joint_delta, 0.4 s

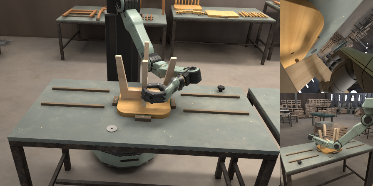R joints -27 36 68 -82 -101 -32, 662 26 143, -28 -96 5, 89 -28 -36, 36, tips 19 30 148, 28 88 150, 6 83 151, -16 80 145. Torso joints 517. Base. Camera 1761 -193 753, -86 15 -49, 16 99 2

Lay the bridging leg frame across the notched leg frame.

R501500490505500503485t494528491i499481496m500488495r500501500 B500500500
